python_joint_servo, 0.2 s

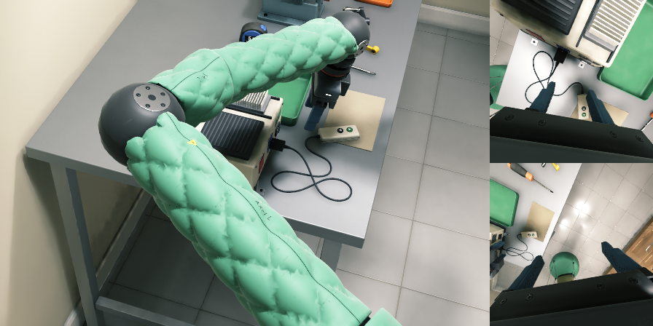R joints 117 48 -103 90 -73 97 -139, 833 -320 343, 0 0 -100, 0 -100 0, 110. L joints 104 24 -106 96 92 -85 133, 811 19 123, 11 16 -98, 88 -47 2, 60. Torso joints 618. Camera -82 588 1063, 62 -30 -72, -38 -92 5
right.servo_j([2.034, 0.830, -1.790, 1.567, -1.269, 1.695, -2.419])
right.gripper.move(0.110)
left.servo_j([1.811, 0.422, -1.855, 1.677, 1.605, -1.482, 2.316])
left.gripper.move(0.060)
torso.move(0.618)

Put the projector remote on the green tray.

right.servo_j([2.035, 0.832, -1.790, 1.570, -1.270, 1.695, -2.418])
left.servo_j([1.787, 0.382, -1.818, 1.609, 1.674, -1.461, 2.411])
